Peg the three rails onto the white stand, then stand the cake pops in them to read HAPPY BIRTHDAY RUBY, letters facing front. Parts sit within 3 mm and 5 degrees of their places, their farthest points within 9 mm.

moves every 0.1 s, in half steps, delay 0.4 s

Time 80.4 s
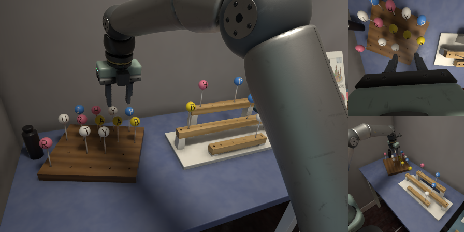C532 R461586396489599512589504546046e527510322

R499518502
hold
hold
hold
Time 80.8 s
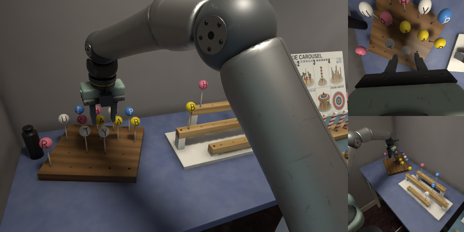C532 R452599393489599511588505548046e520516324

R497516501
R494532504
R493540506
R496536505502500501497
R497532503500500500496
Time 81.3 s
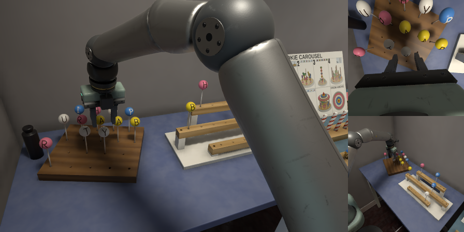C532 R452601393488599511588505548046e519516324

R497526503
R499514502500500500497
R500504500
R500500500500500500497
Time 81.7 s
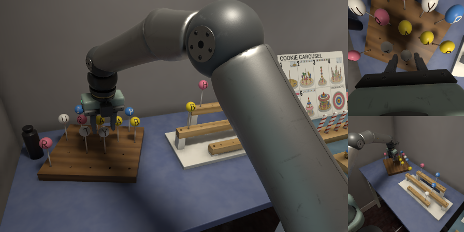C532 R451608394488599512588505548046e517519326

hold
R500500500500500500497
hold
R500496500499500502497
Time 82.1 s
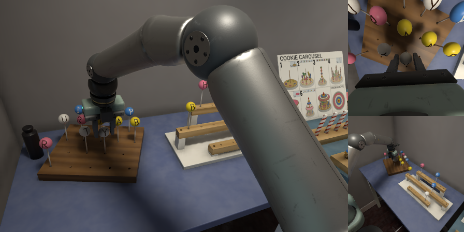C532 R451612395488599512588505548039e516521327

R500480500
R502462501
R508448501
R524442505
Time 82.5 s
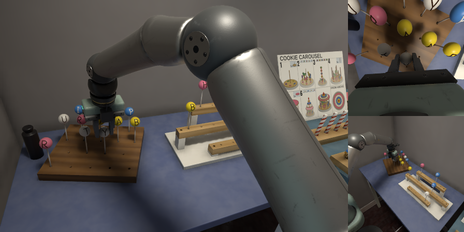C532 R451612395489599512588505548033e516521328

R554444510
R581448512501502498500
R596456514
R599464515500502500500
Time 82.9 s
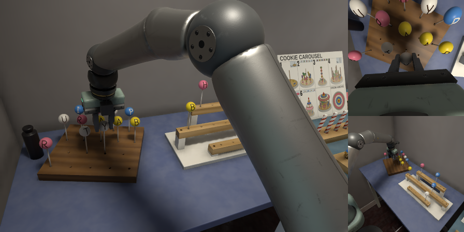C532 R451605395488599511588505548032e518518326

R605472517498502499500
R606476515499502497500
R606478515
R606476515501504498500
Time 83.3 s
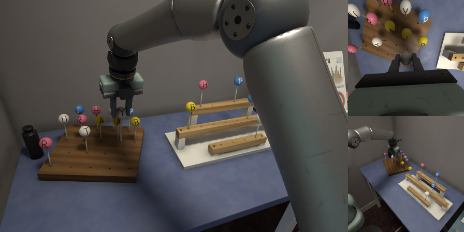C532 R467593397488599512588505547032e528510322

R606476515
R606478515499502497500
R607480516499504497500
R607480516
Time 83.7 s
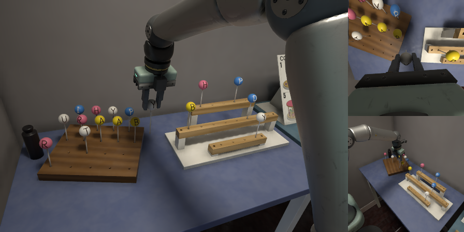C532 R490587401489599512589504546032e540504319

R607480516501502498500
R607482518499504497500
R604482519499504497500
R605482522
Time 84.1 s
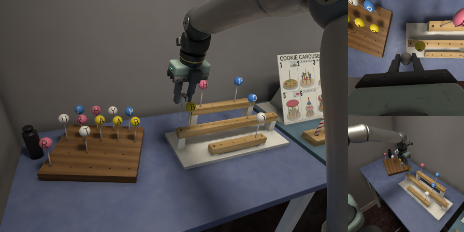C532 R514583404491599512590503543032e549500315

R606484526501502498500
R603486534501504498500
R601488539499504497500
R598490545
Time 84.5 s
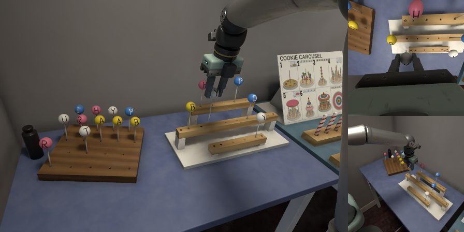C532 R538578408492599512591502541032e556499314

R595494554501504498500
R591496559
R589500564501502498500
R585502569501502498500
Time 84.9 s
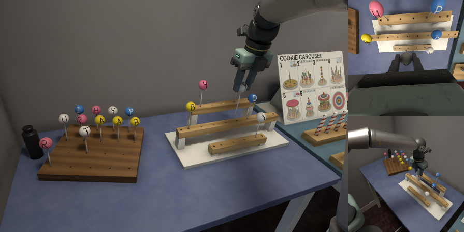C532 R561575415493599512592501539032e562501319

R579512572
R578522569500502500500
R566538558
R548550542501502498500
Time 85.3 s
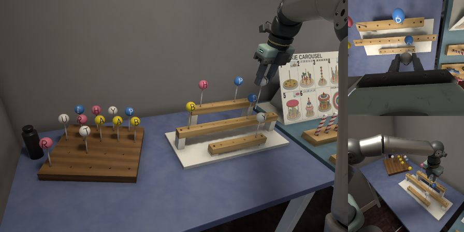C532 R581574428495599512593500537032e569510332

R525552523
R512546509
R502526501
R500510500
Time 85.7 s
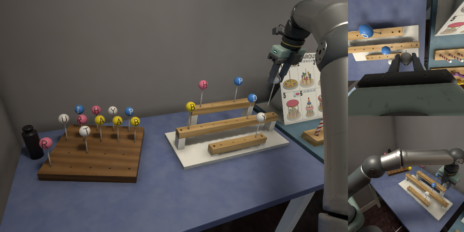C532 R598579442495599512593501536032e578527348

hold
hold
R500506500
R498514499503500499500
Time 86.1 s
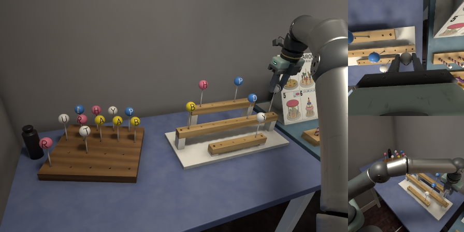C532 R602588445496599512593500536032e580532351

R498520499
R500518500
R502524501
R500526500
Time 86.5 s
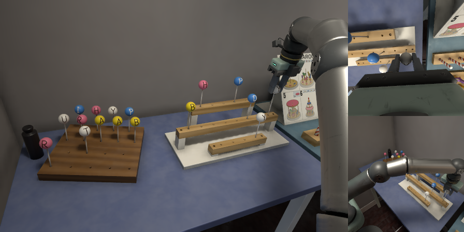C532 R602590445496599512593499536032e580532351

R500516500
hold
hold
R500502500500500500506
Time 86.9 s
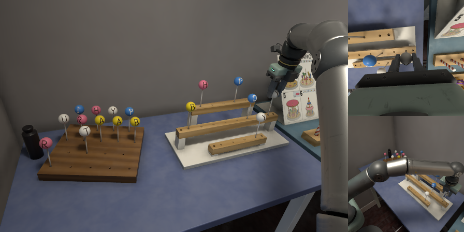C532 R602595445496599513593499536032e580531350

hold
R500502500
hold
R500496500
R501478498
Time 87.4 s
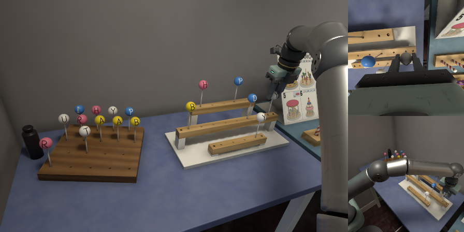C532 R602596445496599513593499536038e580531350

R500456496
R496440494
R486438492
R461444485
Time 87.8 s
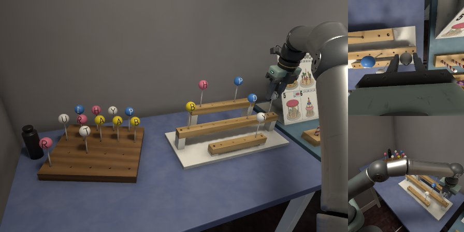C532 R602595445496599513593499536038e580531350

R435452479499498502500
R416466474
R406480472499498502500
R400486470
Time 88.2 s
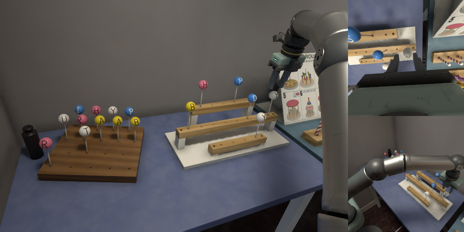C532 R599583444496599513593499536038e579529349

R400490470499496502500
R400496470
R400500470499498502500
R399502472499496502500
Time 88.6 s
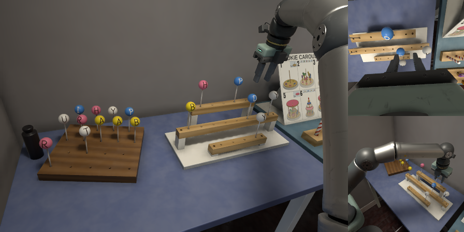C532 R580576438495599513593500537038e571518342

R399502472499496502507
R400506470499496502500
R401508468499496502500
R400510470
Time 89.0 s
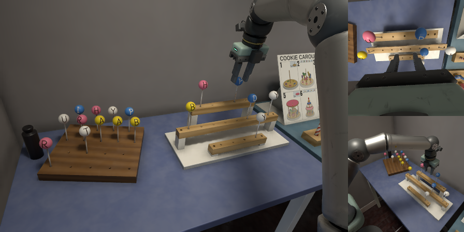C532 R558575431494599513592501539038e562511334

R399510472499496502500
R399512472
R401516472499498502500
R401518472501496503500
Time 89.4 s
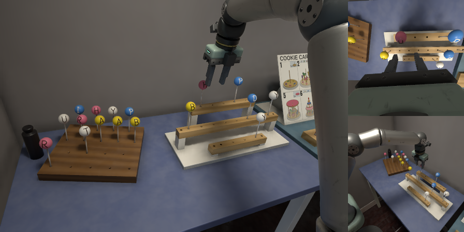C532 R536577424492599512591502542045e554507329

R401520474501496503500
R401522474499498502500
R402526477499498502500
R404532478499496502500
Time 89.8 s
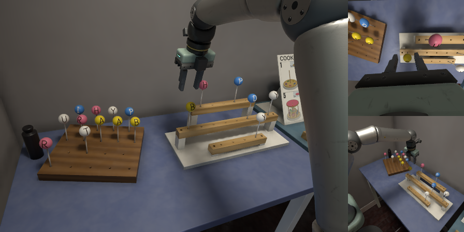C532 R514580418491599512590503544045e547507326

R407536479
R418546485499498502500
R433554491
R460552497
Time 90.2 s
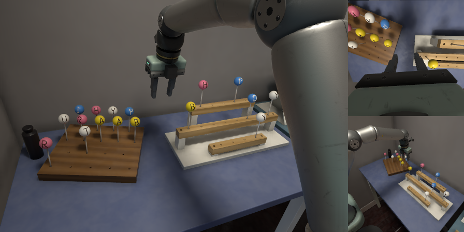C532 R492585413489599512589504546045e538509326

R482546502
R495528502
hold
hold
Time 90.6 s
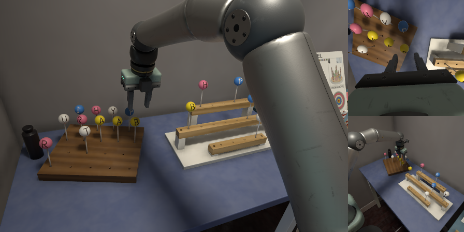C532 R475596410489599511588505547045e530514329

hold
R499518504
R496534505
R496540505
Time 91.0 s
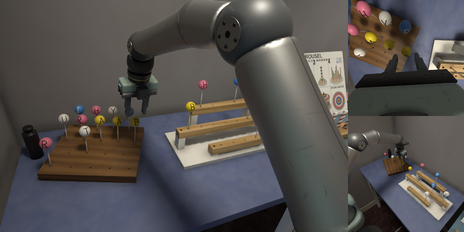C532 R474600410488599511588505547045e528516331

R497536503502500501497
R497532503
R497526503500500500497
R499514502
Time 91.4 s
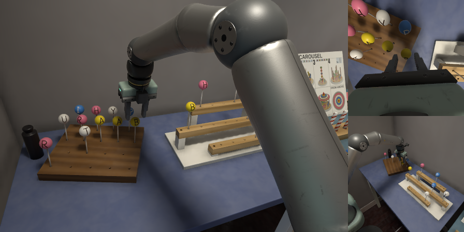C532 R473605411488599511588505547045e527518332

R499504502500500500497
hold
R500500500500500500497
hold
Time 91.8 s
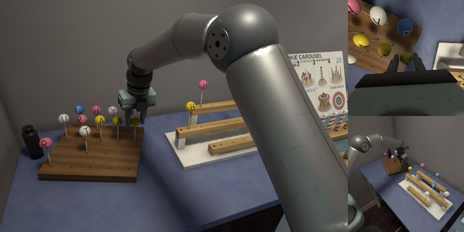C532 R473612411488599511588505547039e526520334

R500498500500500500497
R500496500
R500482500
R502462501
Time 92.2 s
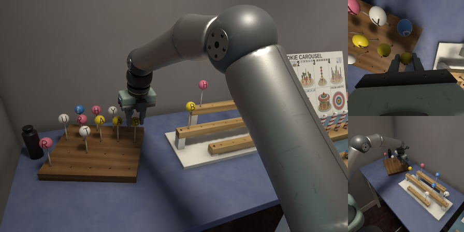C532 R473612411488599512588505547034e525521334

R511444500
R523436496
R549434489
R574436486501502498500
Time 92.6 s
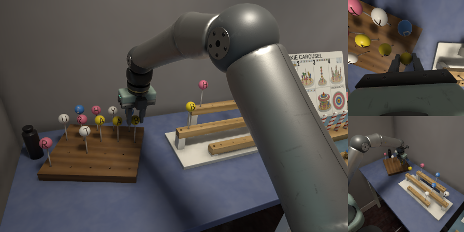C532 R473609411488599511588505547033e526520334

R593446487501504498500
R600460485498504499500
R605470485498504499500
R606476486499504497500
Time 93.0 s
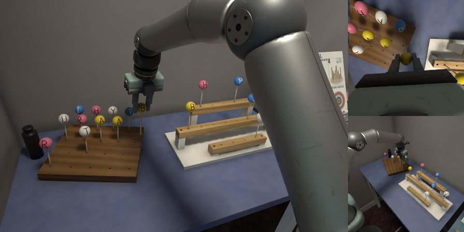C532 R481595410488599512588505547033e531514329

R606480487499504497500
R608484488499504497500
R608486488499504497500
R609488491499504497500
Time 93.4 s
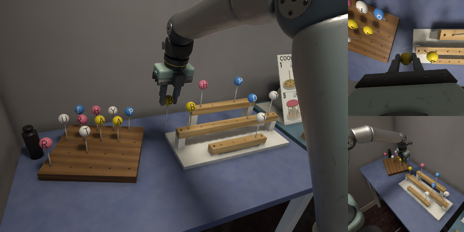C532 R503587407489599512590504544033e542504321

R609492495499504497500
R609494502499504497500
R608500510501506498500
R607506518501506498500
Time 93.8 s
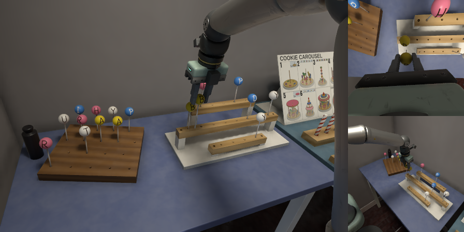C532 R527583404491599512591503541033e551499314

R600518535
R589530547499502497500
R572546545
R555556536501502498500
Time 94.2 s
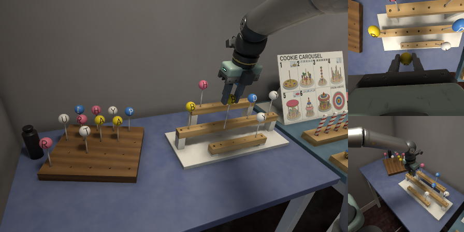C532 R551582405493599512593502538033e558497311

R533556521
R514550508501502498500
R502528501
R500510500
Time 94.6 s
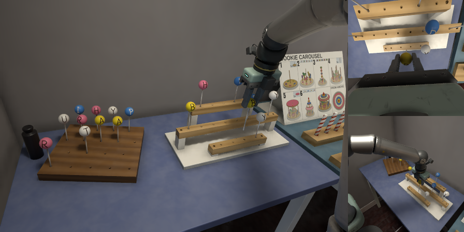C532 R569590414494599512593501536033e563502321

hold
hold
hold
R498508499502500501500
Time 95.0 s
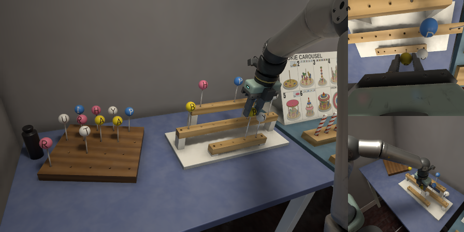C532 R572599416495599512594500535033e564505326

R498516499
R500518500
R500520500
R500524500
R500524500
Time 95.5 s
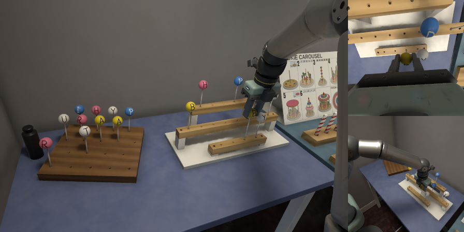C532 R572600416495599513594500535033e564505326

R500516500
hold
hold
R500502500500500500506
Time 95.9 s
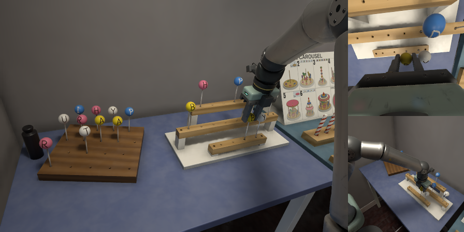C532 R572605416495599513594500535033e564506328

hold
hold
hold
R499496497
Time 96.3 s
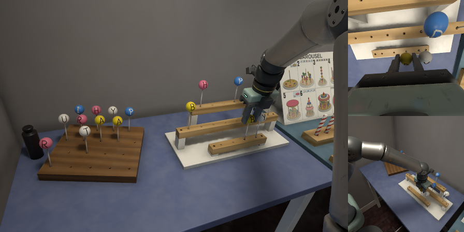C532 R572606416495599513594500535033e564507329

R499476497
R500452496
R494436493
R482434491
R454440486
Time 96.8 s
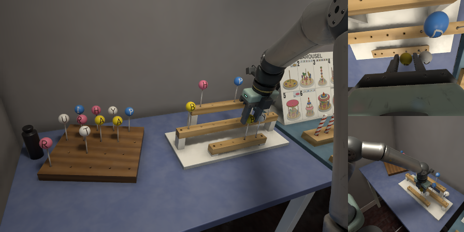C532 R572606416495599513594500535039e564507328

R426452480
R409464475
R401474474500502500500
R397482473499502502500
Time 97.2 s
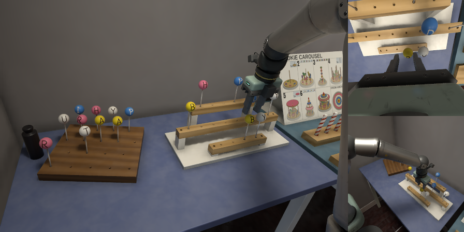C532 R570594414495599513594500535039e563503323

R394488474499502502500
R397490473
R395492472499502502500
R395492472499502502500
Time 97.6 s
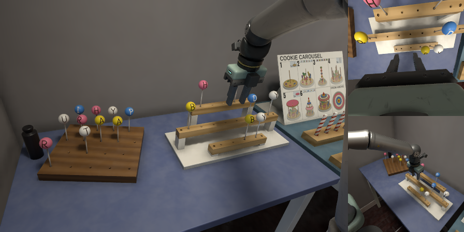C532 R552585409495599513594500535039e558499315

R396494475499502502500
R397496473
R395498472499502502507
R395498472
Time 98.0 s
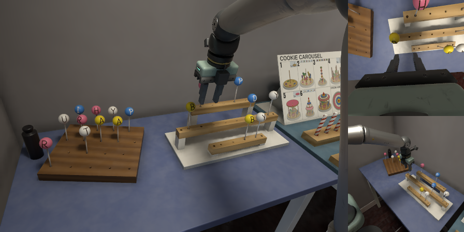C532 R528583403494599513594501533039e552498311

R397498473499502502500
R398500471
R396502470499502502500
R395502472
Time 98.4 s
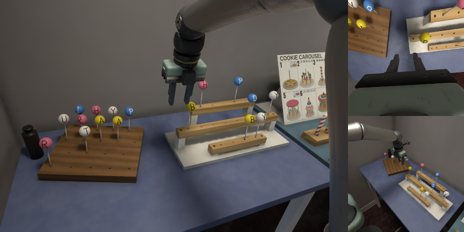C532 R505581397494599513595502532041e545499311

R394504474502504501500
R396506475
R397508473499502502500
R396510475
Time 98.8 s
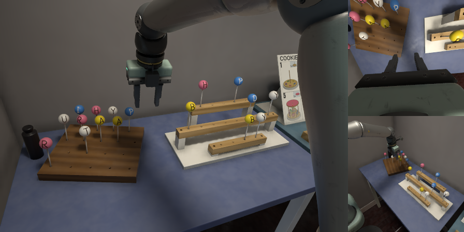C532 R482581391493599512595503530046e536501312

R394512474499502502500
R394516474
R397518477
R397524479501502503500
